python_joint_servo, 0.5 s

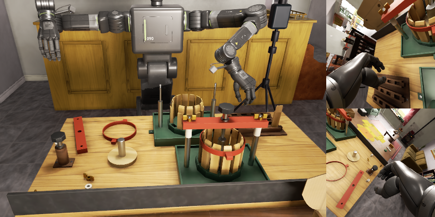R joints 69 87 -45 106 93 -76 5, 412 -435 376, 0 0 -100, 97 25 0, 30, tips 15 24 124, 21 69 125, 4 69 125, -12 70 122, -28 72 109. L joints 106 50 -124 103 56 -78 91, 501 350 188, -12 18 -98, -82 -57 0, 19, tips 15 -30 125, 24 -64 126, 7 -64 126, -10 -40 66, -22 -39 59. Torso joints 377. Base. Camera 1473 -76 674, -88 7 -46, 7 100 0
right.servo_j([1.211, 1.515, -0.794, 1.844, 1.615, -1.332, 0.084])
right.gripper.move(0.030)
right.move_thumb(0.015, 0.024, 0.124)
right.move_index(0.021, 0.069, 0.125)
right.move_middle(0.004, 0.069, 0.125)
right.move_ring(-0.012, 0.070, 0.122)
right.move_little(-0.028, 0.072, 0.109)
left.servo_j([1.844, 0.875, -2.158, 1.792, 0.976, -1.354, 1.596])
left.gripper.move(0.019)
left.move_thumb(0.015, -0.030, 0.125)
left.move_index(0.024, -0.064, 0.126)
left.move_middle(0.007, -0.064, 0.126)
left.move_ring(-0.010, -0.040, 0.066)
left.move_little(-0.022, -0.039, 0.059)
torso.move(0.377)
base.move(0.000, 0.000, 0.000)

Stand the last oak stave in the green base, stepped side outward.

right.servo_j([1.213, 1.513, -0.792, 1.842, 1.614, -1.337, 0.084])
right.move_index(0.021, 0.069, 0.126)
right.move_little(-0.027, 0.072, 0.109)
left.servo_j([1.863, 1.347, -2.159, 1.751, 0.940, -0.867, 0.789])
left.move_little(-0.021, -0.039, 0.059)
torso.move(0.375)
